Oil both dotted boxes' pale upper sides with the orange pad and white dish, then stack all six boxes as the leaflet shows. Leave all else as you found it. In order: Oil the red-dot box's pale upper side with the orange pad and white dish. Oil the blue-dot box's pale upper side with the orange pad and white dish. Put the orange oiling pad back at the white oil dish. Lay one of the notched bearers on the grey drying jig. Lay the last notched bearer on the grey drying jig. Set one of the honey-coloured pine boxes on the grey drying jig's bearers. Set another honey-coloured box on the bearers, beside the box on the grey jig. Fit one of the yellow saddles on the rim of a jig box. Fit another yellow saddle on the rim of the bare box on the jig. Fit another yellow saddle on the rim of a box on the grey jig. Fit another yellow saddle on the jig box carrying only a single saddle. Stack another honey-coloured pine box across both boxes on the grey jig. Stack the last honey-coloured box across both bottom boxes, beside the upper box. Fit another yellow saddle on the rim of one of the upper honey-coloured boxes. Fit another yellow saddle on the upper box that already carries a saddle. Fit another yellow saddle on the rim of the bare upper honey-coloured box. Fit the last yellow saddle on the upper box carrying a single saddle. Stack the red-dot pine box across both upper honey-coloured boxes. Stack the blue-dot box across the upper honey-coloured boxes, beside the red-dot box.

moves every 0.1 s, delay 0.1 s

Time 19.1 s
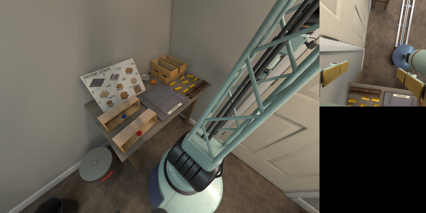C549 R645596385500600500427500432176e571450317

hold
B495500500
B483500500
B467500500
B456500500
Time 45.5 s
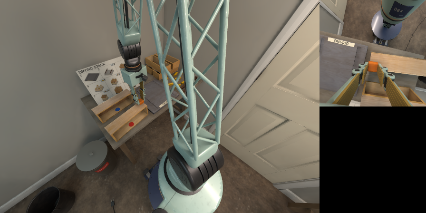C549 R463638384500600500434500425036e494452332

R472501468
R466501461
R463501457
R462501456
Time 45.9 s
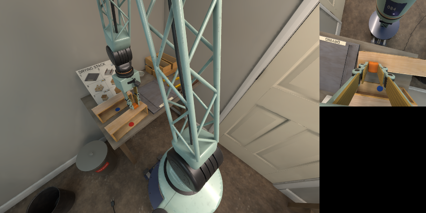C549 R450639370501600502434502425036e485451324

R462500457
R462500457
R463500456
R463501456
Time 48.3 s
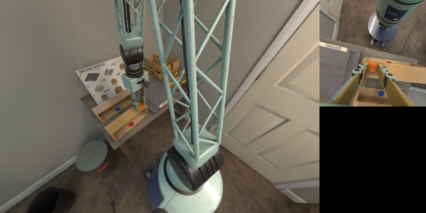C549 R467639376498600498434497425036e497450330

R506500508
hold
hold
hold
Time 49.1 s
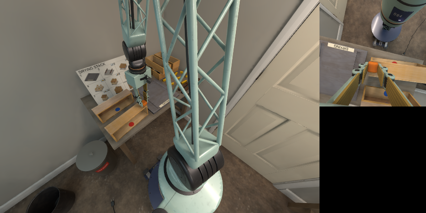C549 R469634380500600500434500425036e499449327

R491482548
R489487553500501500500
R489492556
R489494556
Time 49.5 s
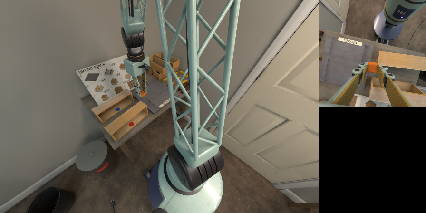C549 R466628397500600499433499425036e499450332

R489497557
R489498557
R489499556
R489499556
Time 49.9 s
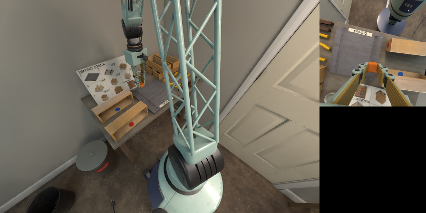C549 R462625423500600498433499426036e495459349

R489500556
R488500557502501500500
R488501557
R489502557
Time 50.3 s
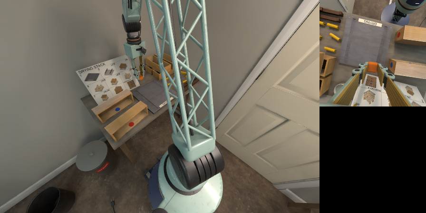C549 R458625443500600498433499426036e492465360

R489504556
R489505556
R488507557
R489509557
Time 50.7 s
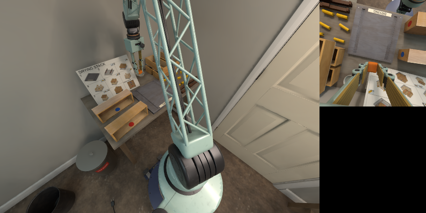C549 R453626469501600498432499426036e488481380

R489512555
R489515554
R489519554
R490524552
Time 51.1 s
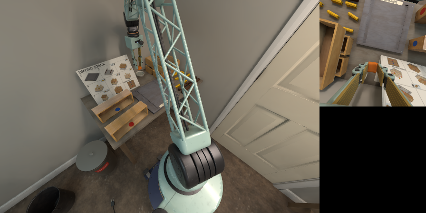C549 R449630492501600498433499426036e484498396

R491531548
R491537543503501501500
R492545534
R494549524
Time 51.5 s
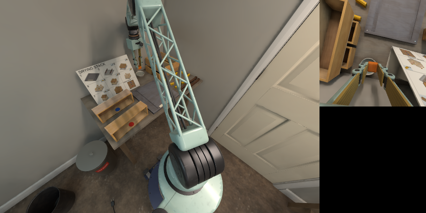C549 R445643511501600498432499427036e481518410

R497547513
R499539505
R500529501
R500520500
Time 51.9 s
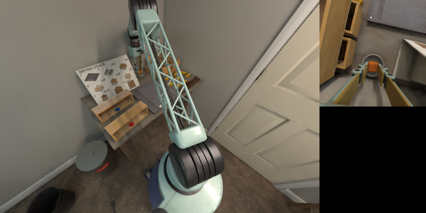C549 R444659516501600499432499427036e479527415

R500509499
hold
hold
hold
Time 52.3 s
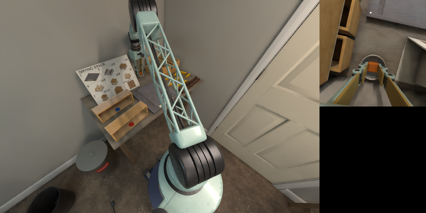C549 R444664515500600500432500427036e479528415

hold
hold
hold
hold
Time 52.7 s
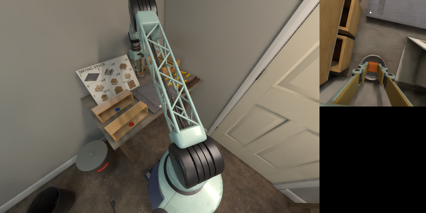C549 R444664515500600500432500427036e479528415

hold
R500492501
R500483501
R500469500
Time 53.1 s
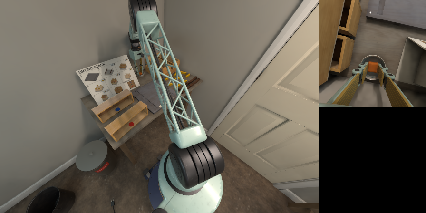C549 R444664515500600500432500427036e479528415

R500461498
R499451496
R499446494
R499444491
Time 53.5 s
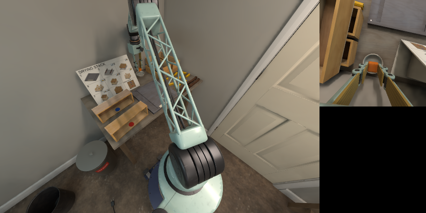C549 R444648515500600501432501427036e480520411

R500444488
R499446482
R498448476
R497452469
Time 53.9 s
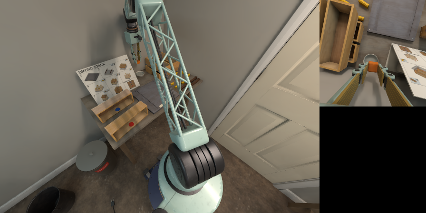C549 R444622509500600501432501427036e483502399

R497456464
R498463458
R498469453
R497476448
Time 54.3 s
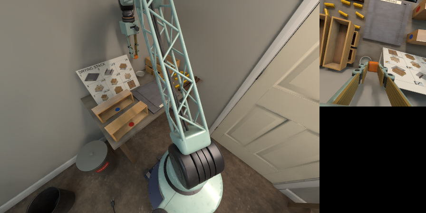C549 R443606496500600502432501427036e484490388

R496482445
R496489444
R496494443
R496498443
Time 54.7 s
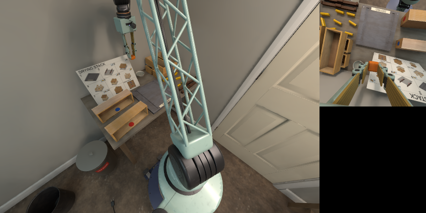C549 R441598471500600502432502427036e486470366

R497502442
R497506442
R497510443
R496515445
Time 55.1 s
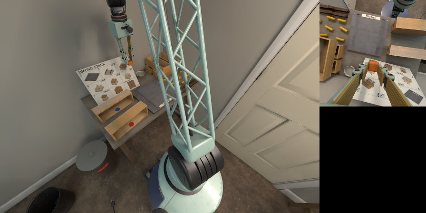C549 R440599450500600502432502427036e488462353

R496521446
R497528450
R498534455
R498542463
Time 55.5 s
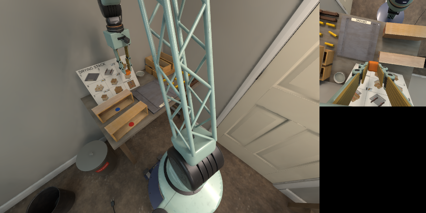C549 R438609426500600502432502427036e487456341

R498547471
R499548481
R500543489
R500532495
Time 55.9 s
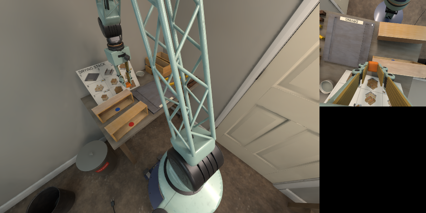C549 R437628415501600501432501427036e482460345

R500519498
R500508499
R500502500
hold
